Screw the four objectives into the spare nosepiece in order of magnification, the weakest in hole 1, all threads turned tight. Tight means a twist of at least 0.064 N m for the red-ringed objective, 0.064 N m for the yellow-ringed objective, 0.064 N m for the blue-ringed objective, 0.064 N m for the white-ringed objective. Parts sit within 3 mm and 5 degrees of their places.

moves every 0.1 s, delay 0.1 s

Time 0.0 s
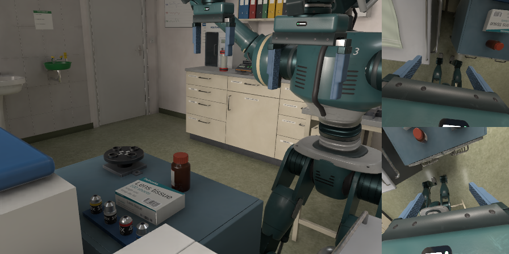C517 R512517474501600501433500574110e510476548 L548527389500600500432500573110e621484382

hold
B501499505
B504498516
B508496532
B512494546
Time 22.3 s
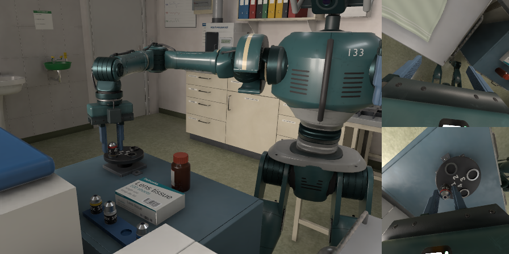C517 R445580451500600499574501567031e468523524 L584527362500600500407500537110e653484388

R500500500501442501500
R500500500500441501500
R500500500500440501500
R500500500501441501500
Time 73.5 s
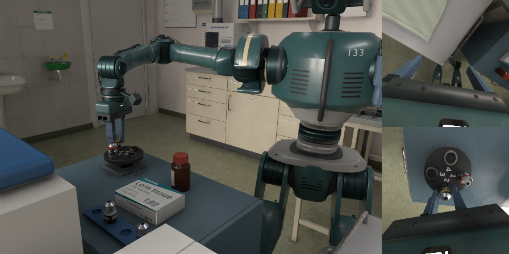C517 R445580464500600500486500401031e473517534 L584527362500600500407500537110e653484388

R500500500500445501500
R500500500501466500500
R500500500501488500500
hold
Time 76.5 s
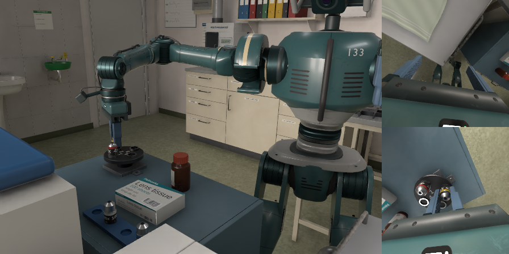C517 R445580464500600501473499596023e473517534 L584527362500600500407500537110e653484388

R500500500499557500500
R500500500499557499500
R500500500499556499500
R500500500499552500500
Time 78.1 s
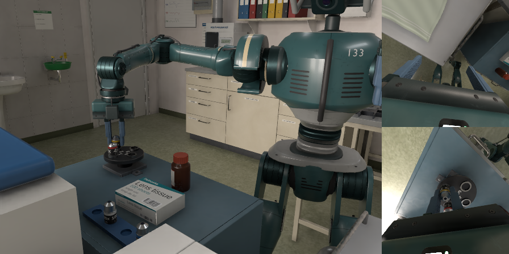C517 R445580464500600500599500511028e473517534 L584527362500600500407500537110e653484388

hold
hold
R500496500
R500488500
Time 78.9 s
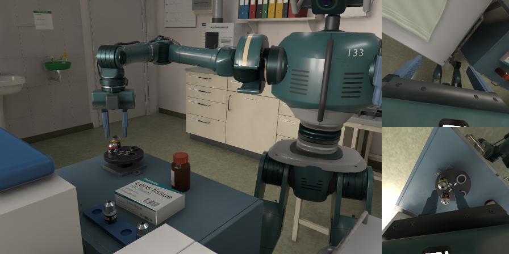C517 R447571458500600500598500521037e470520529 L584527362500600500407500537110e653484388

R517493449500456501500
R518497448500449501500e486525450
R518498448500447501500e490519447
R518499448500447501500
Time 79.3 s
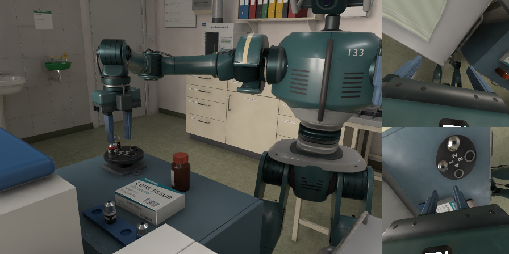C517 R455569435500600500558500581037e464531508 L584526362500600500407500537110e653484388

R518499449500447501500
R518500449501446500500
R518500449500446500500
R518500449500446501500
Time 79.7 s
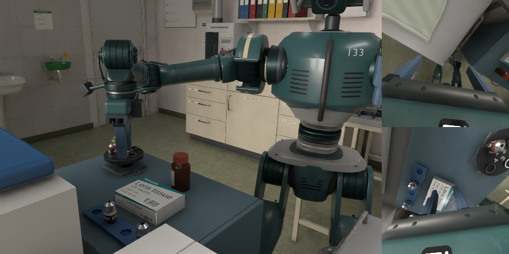C517 R463568412500600500481500598037e465536484 L584527362500600500407500537110e653484388

R518501449500446501500
R518502449500447501500e516496452
R517505449499447500500e518491454
R517507448499447500500
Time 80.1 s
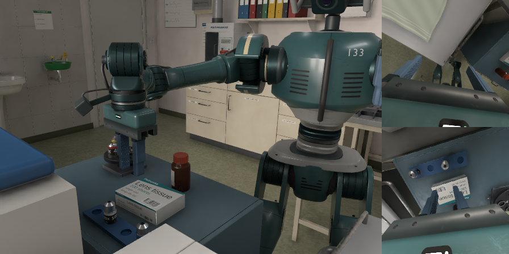C517 R471570390500600500415500553037e472534462 L584527362500600500407500537110e653484388

R516511452499454501500
R514517459500468501500
R510519471500481500500
R504518485499492500500
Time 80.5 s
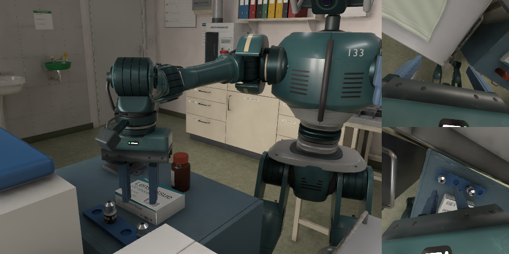C517 R478576372500600501400500504037e483533446 L584527362500600500407500537110e653484388

R500514495
hold
hold
R500500500
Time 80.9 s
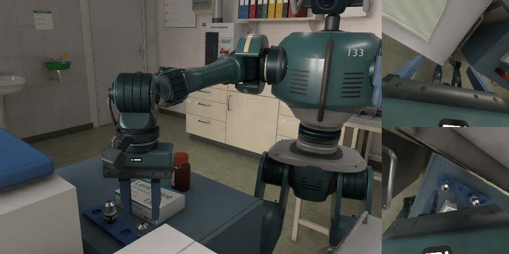C517 R478579371500600500400500503037e484534445 L584527362500600500407500537110e653484388

R500500500500500500500
R500503500
R500508500
R499515500
R499520500
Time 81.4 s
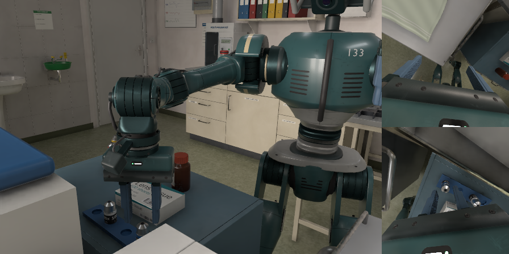C517 R478583371500600500400500503037e484536445 L584527362500600500407500537110e653484388

R500521500
R500517500
R500512500
R500509500
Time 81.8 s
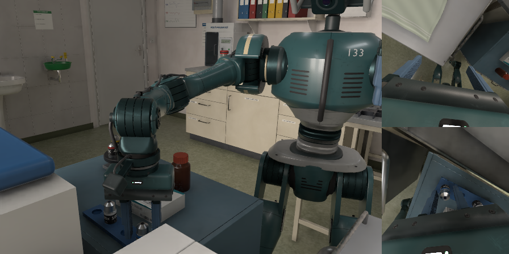C517 R477590371500600500400500503037e485540446 L584527362500600500407500537110e653484388

R500506500
R500503500
hold
hold
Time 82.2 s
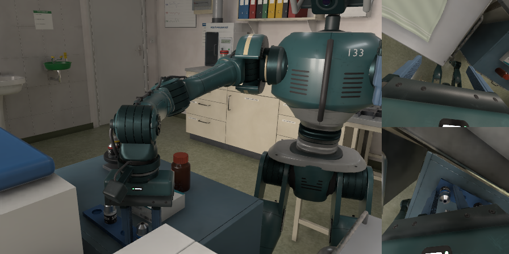C517 R477592371500600500400500503037e485540446 L584527362500600500407500537110e653484388

R500500500500500500483
hold
hold
hold
R500499500500500500495
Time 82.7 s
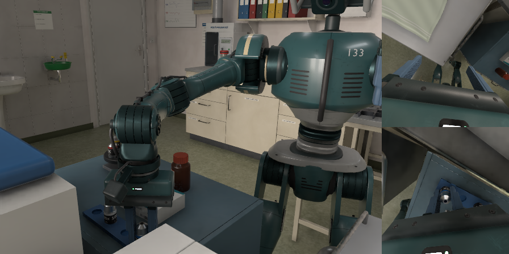C517 R477592371500600500400500503023e485540446 L584527362500600500407500537110e653484388

R500494500
R500487500
R500477502500498500500
R499470506500495500500
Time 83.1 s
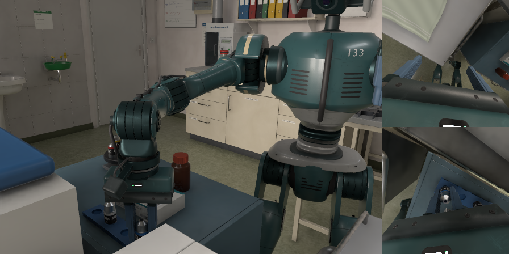C517 R478588371500600500400500502023e484538446 L584527362500600500407500537110e653484388

R496466519500485500500e483486517
R493465533500472500500
R490472546500461500500
R489481554501453500500
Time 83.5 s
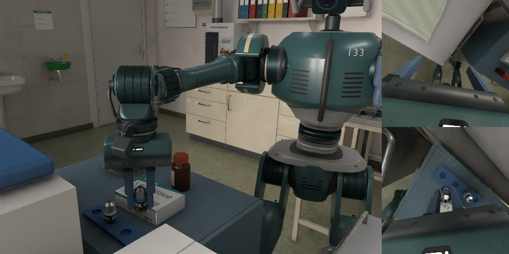C517 R475574381500600499404500472023e475534458 L584527362500600500407500537110e653484388

R488489558501450500500
R488494560501449500500
R488498560501448501500e483493561
R488500560501448501500e488491562
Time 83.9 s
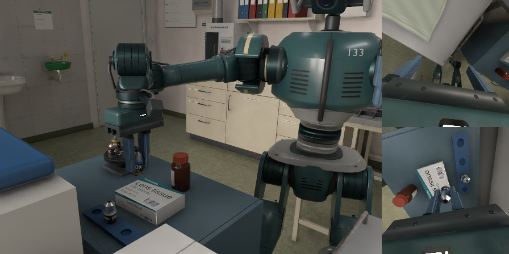C517 R470569406500600499449499414023e465532483 L584527362500600500407500537110e653484388

R488500560501449500500
R488501560501449500500
R487501560501449500500
R488502560501449500500
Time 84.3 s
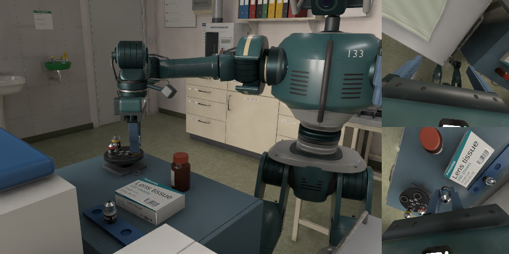C517 R464569433500600500525500403023e464528510 L584527362500600500407500537110e653485388

R488504558501451500500
R488506555500455501500
R490510546500468501500
R493514536501481500500
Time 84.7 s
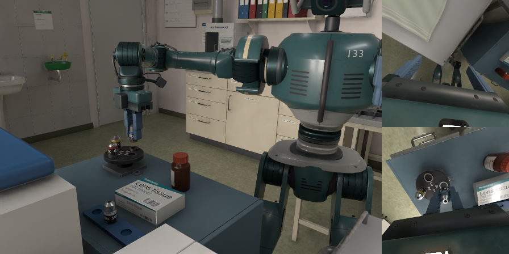C517 R459571458500600499581500441023e473520534 L584527362500600500407500537110e653485388

R496515520501491500500
R498514506500497500500
R499509500
hold
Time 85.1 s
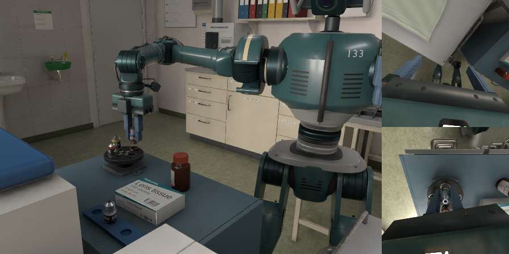C517 R458578465500600500587500451023e475518538 L584527362500600500407500537110e653485388

hold
hold
R500502500
R500504500
R500505500
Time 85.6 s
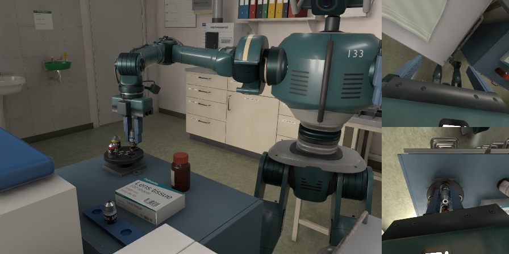C517 R457579465500600500587500451023e475518538 L584527362500600500407500537110e653485388

R500504500
R500503499
R500502500500504500500
R500501500500525500500
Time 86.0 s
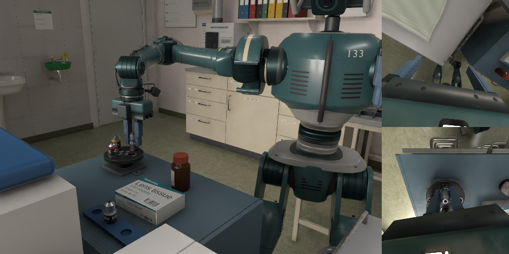C517 R458580465500600500587500450023e475518538 L584527362500600500407500537110e653485388

R500501500500547500500
R500501500499557499500
R500501500499559499500
R500501500499559499500
